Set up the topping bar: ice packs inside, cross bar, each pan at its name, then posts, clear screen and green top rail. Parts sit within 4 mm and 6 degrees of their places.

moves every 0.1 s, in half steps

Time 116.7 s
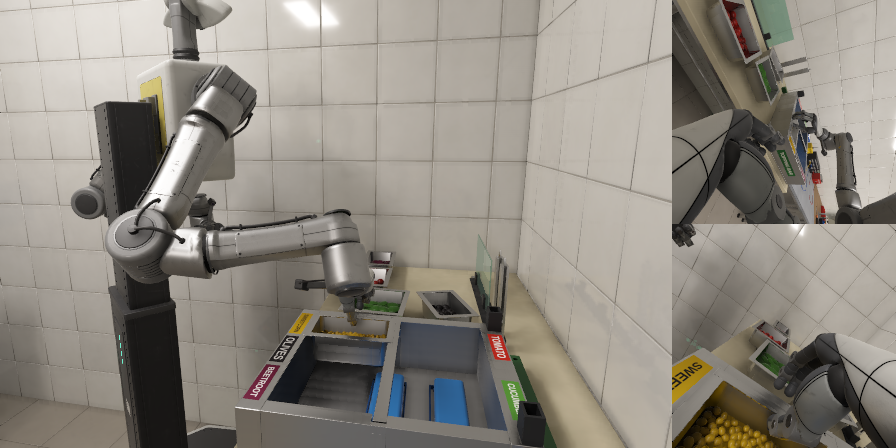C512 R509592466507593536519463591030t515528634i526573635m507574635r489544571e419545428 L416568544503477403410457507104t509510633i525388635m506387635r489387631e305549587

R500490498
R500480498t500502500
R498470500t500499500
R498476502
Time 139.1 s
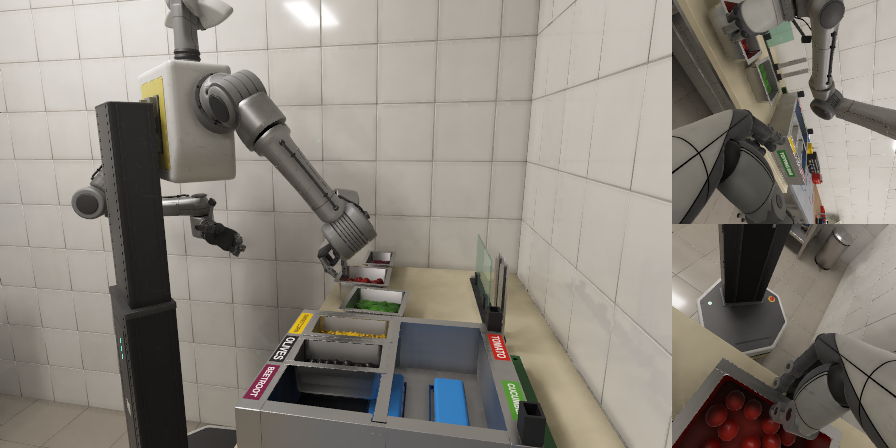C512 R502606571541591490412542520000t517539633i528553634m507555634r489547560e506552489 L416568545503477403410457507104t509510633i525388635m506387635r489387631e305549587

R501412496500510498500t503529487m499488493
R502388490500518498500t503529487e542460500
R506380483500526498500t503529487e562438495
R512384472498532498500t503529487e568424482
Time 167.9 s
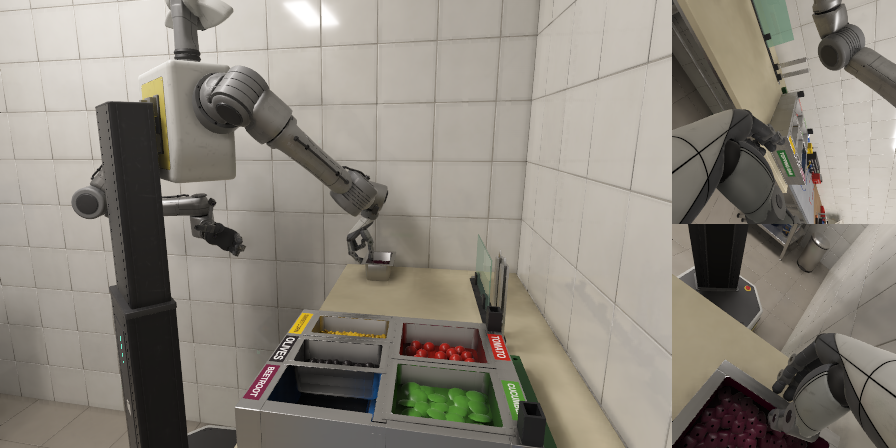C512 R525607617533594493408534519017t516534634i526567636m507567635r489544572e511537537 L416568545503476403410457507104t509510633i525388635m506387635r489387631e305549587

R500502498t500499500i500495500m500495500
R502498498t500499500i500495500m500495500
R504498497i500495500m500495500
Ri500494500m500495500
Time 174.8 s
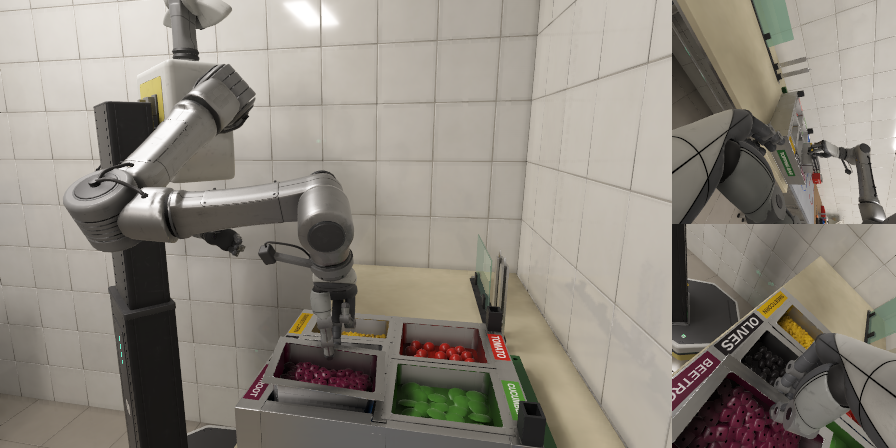C512 R497585411503598479513521597000t517539634i525554634m509554634r489547560e412527416 L416568544503477403410457507104t509510633i525388635m506387635r489387631e305549587

R501526504t500525489i498491496
R501510504t500525489
R499500504498498500500t500525489
Rt500525489
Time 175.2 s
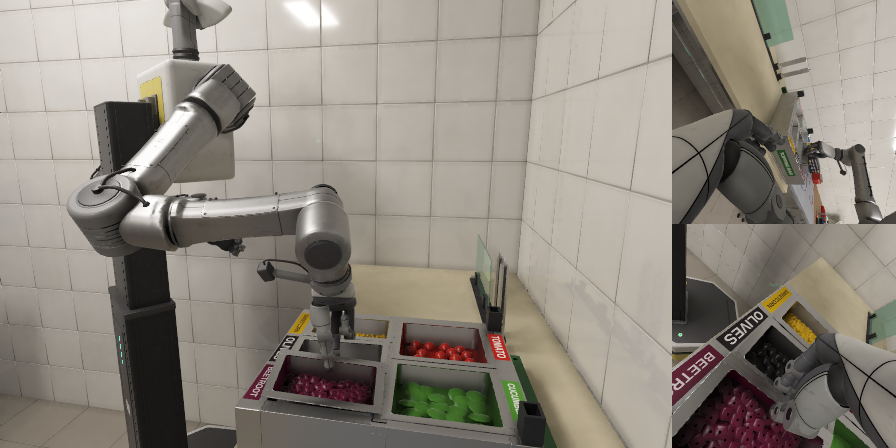C512 R497589411504598480513520597000t517539633i526554635m509554634r489547560e412529417 L416568544503477403410457507104t509510633i525388635m506387635r489387631e305549587

R500496502t500525489
R500498502500500500500t500513495i498495498m498494497
Rt500499500i500499500m500499500
Ri500501500m500501500
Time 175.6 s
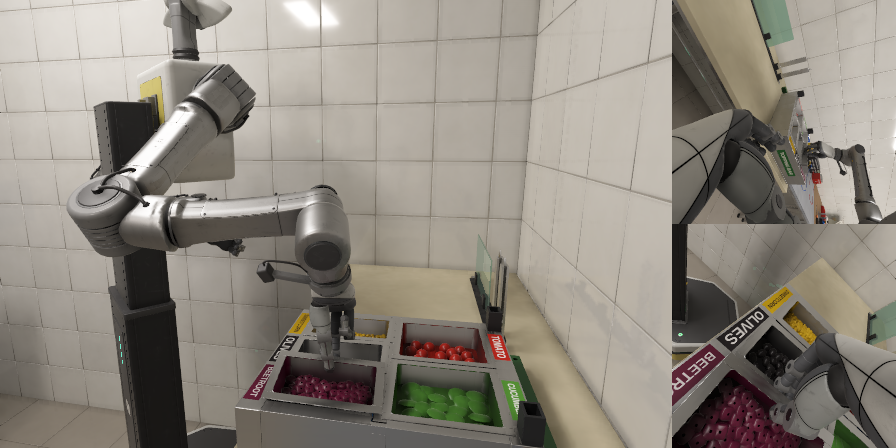C512 R497589411505598480513519597001t516537634i526555635m509554634r489547560e412529417 L416568544503477403410457507104t509510633i525388635m506387635r489387631e305549587

hold
Rt500501500i500500499m500502500
Rt500500499i500500499m500502500
Rt499496500i500504500m501506500
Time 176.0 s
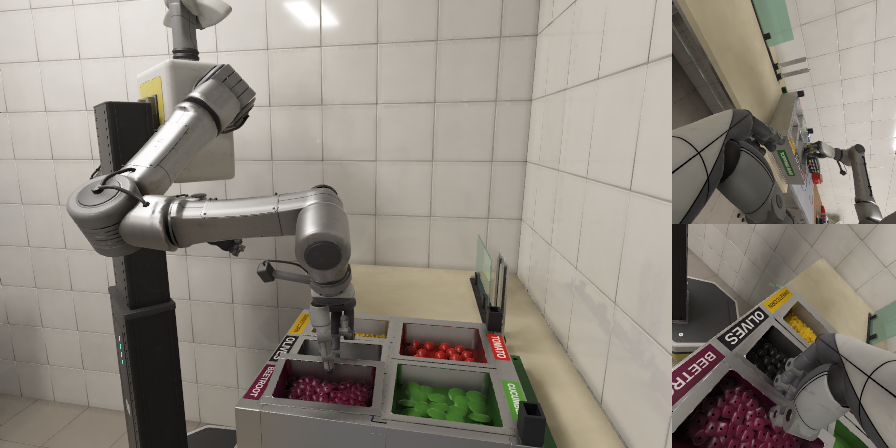C512 R497589411505598480513520597005t516536634i527558635m509557634r489547560e412529417 L416568544503477403410457507104t509510633i525388635m506387635r489387631e305549587

Rt499491500i500512500m501514500r500498505
Rt498489500i499518500m499517500
Ri499517498m498517499r500499506
Rt499497500i498509499m497508500r500499506
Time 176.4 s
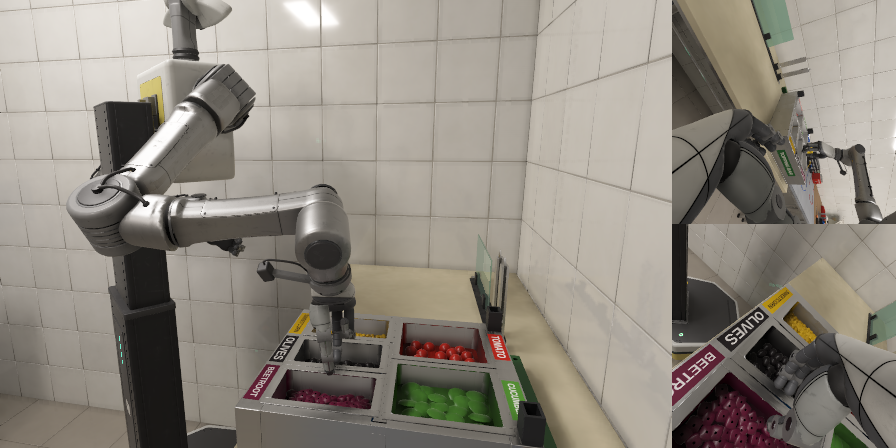C512 R497589411505598480512520597035t515526634i526577634m508577634r489545566e412529417 L416568544503477403410457507104t509510633i525388635m506387635r489387631e305549587

Rt500501500i500500501m498500501r500499505
R500498502502500500500i500496502r500499504
R500496502504500499500m500497501
R502496502508502501500i500496500
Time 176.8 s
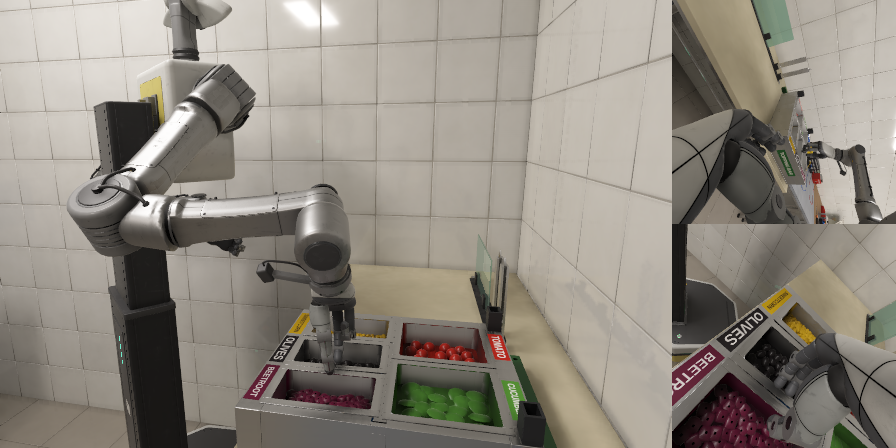C512 R497589412505598482513518598032t515527634i526576636m507575635r489544571e412529417 L416568544503477403410457507104t509510633i525388635m506387635r489387631e305549587

R502498502514502500500
R502500500520502499500
R502498500522502499500
R502498500524504498500
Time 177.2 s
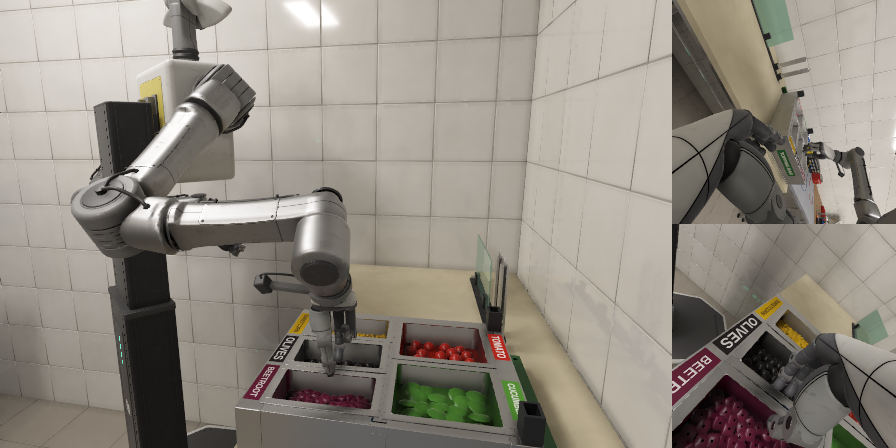C512 R497589412505600496514504599030t515527634i526573636m507574635r489544571e414529417 L416568544503477403410457507104t509510633i525388635m506387635r489387631e305549587

R502500500526504498500i500501500
R500502500528504500500
R500504500528502500500
R502506500528502500500
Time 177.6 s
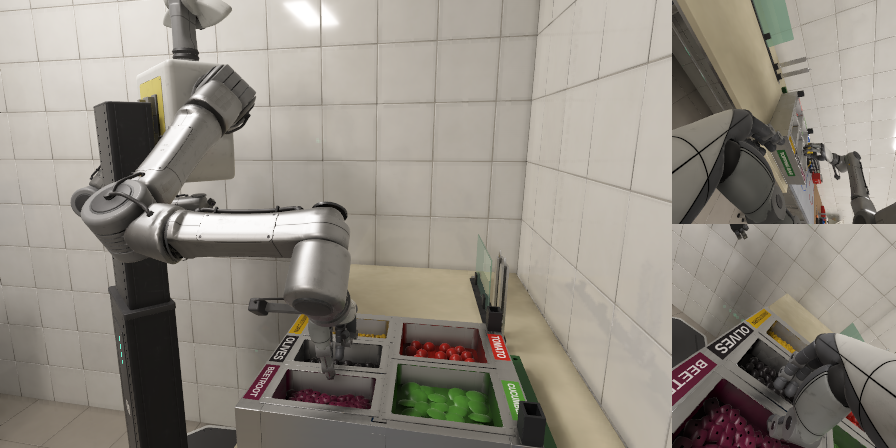C512 R497590412506599516517483597031t515527634i526574636m507574635r489544571e418531417 L416568544503477403410457507104t509510633i525388635m506387635r489387631e305549587

R500506500528504500500
R500506500526504498500
R500506500526504498500
R500506502520502499500
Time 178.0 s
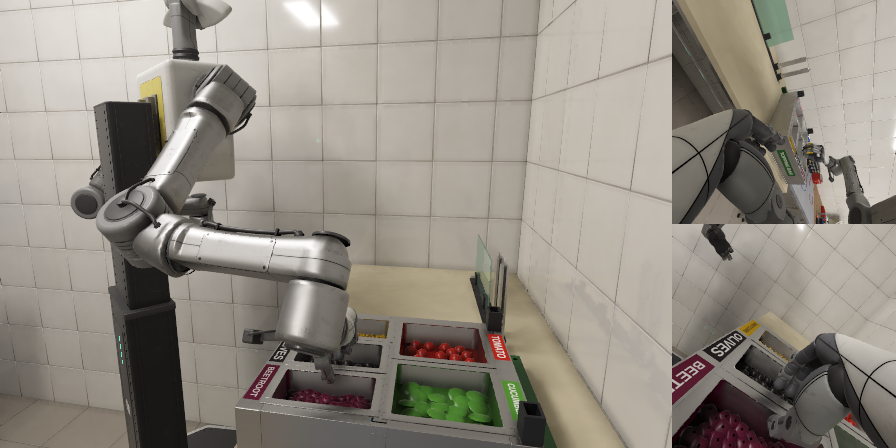C512 R497591412508594535519465592031t515527634i526574636m507574635r489544571e423534417 L416568544503477403410457507104t509510633i525388635m506387635r489387631e305549587

R500502502510500501500
R500498500
R500492498
R500484498
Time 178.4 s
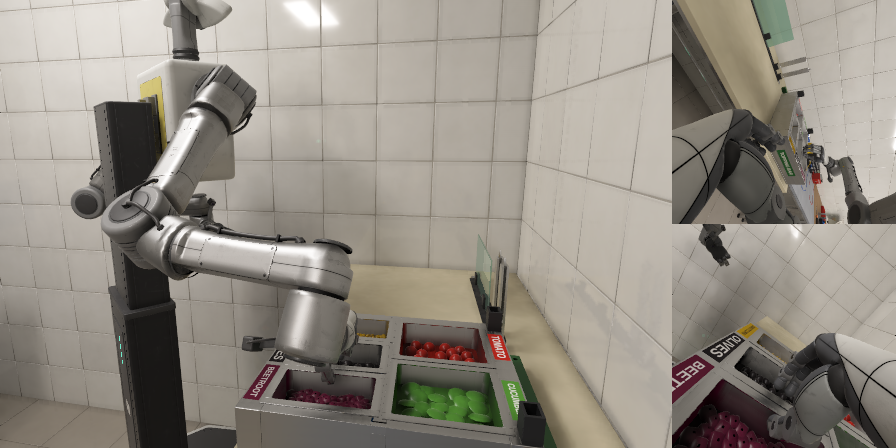C512 R497591412507593537519462591031t515527634i526574636m507574635r489544571e425534417 L416568544503477403410457507104t509510633i525388635m506387635r489387631e305549587

R498472500
R500454502
R504436501
R512426500496508501500
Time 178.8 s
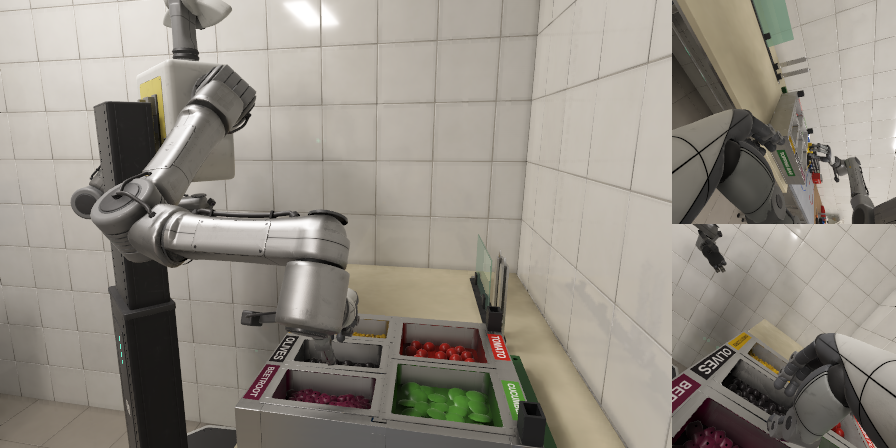C512 R498581411507593536519463591031t515527634i526574636m507574635r489544571e423530415 L416568544503477403410457507104t509510633i525388635m506387635r489387631e305549587

R518424497488520504500
R522432499482528505500
R522442499481532507500
R522452499481534507500
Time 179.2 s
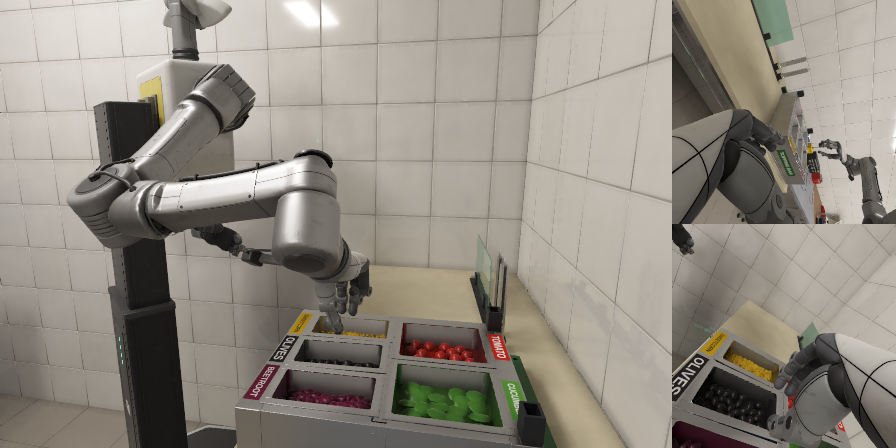C512 R502568410509597523539476589031t515527634i526574636m507574635r489544571e416524413 L416568544503477403410457507104t509510633i525388635m506387635r489387631e305549587

R526456498481534509500e480488499
R528458498481532511500e495506505
R530458496479534511500e502506502
R532460495482534513500e510506501
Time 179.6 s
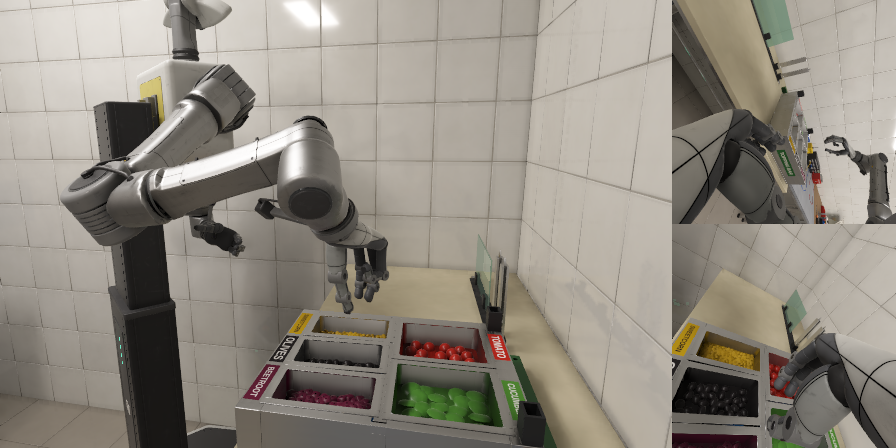C512 R508560408504600507561492579031t515527634i526574636m507574635r489544571e414523413 L416568544503477403410457507104t509510633i525388635m506387635r489387631e305549587

R532458495482534513500e522510499
R532460495484532515500e527500492
R534462495484534516500e528482482
R535462493484534516500e531468475
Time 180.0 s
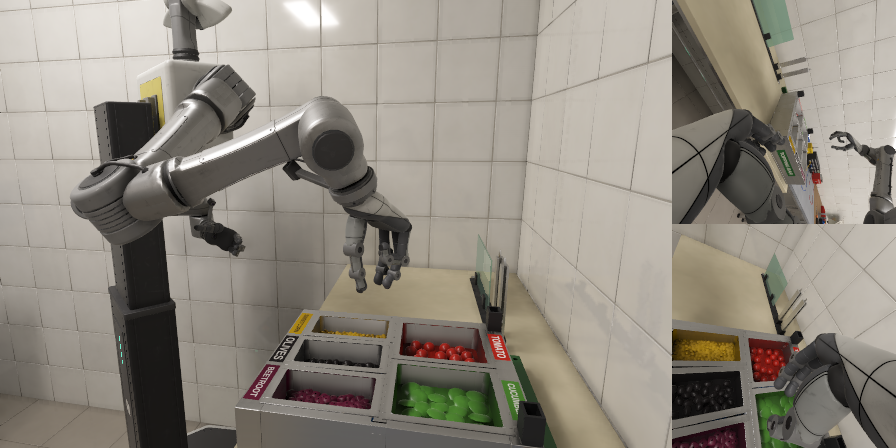C512 R514552406493600496578508562031t515527634i526574636m507574635r489544571e419522411 L416568544503477403410457507104t509510633i525388635m506387635r489387631e305549587

R535462493485534518500e537464474
R533462493487532518500
R534462495488532518500
R535462493489534520500
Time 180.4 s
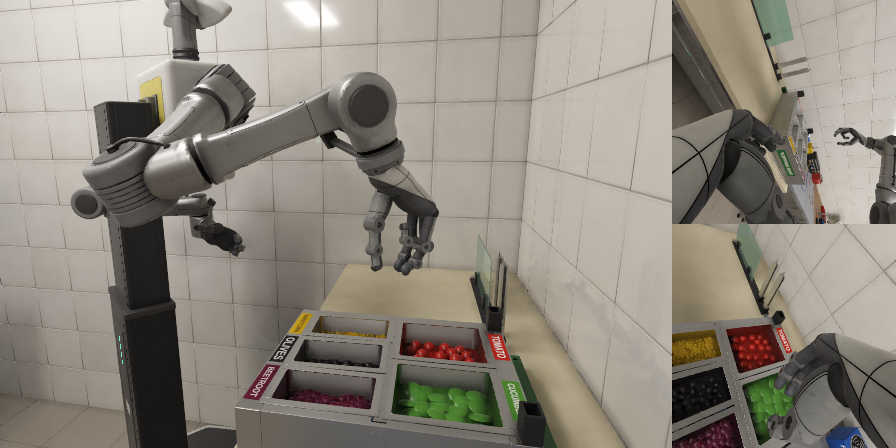C512 R521544403478597491588524541031t515527634i526574636m507574635r489544571e427515406 L416568544503477403410457507104t509510633i525388635m506387635r489387631e305549587

R535462493491534522500
R537460490491534522500
R539458490493532521500
R541452488494526517500
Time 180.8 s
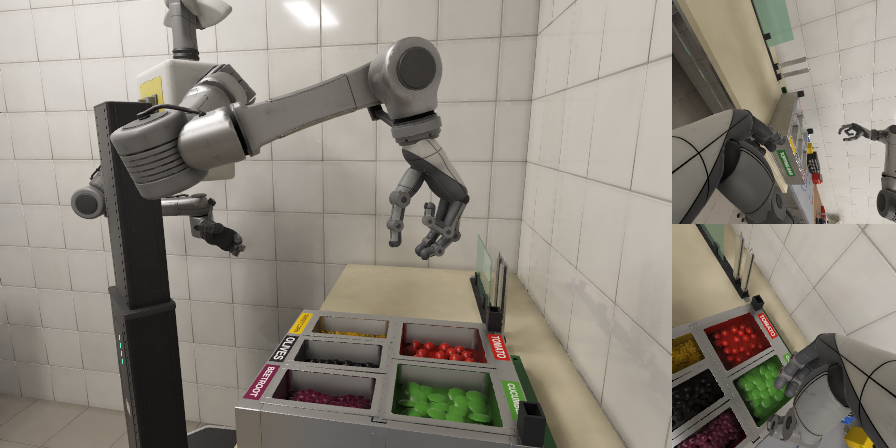C512 R528536401461592493590540518031t515527634i526574636m507574635r489544571e440504401 L416568544503477403410457507104t509510633i525388635m506387635r489387631e305549587

R545446487498516510500
R535456491499508504500
R518476497
hold
